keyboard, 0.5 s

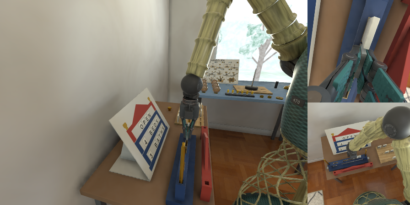R 151 397 579, 0 100 0, 96 0 -28, 7. Camera 515, -1 39 92, 100 2 0

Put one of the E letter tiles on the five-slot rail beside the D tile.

> d1 r3 z23
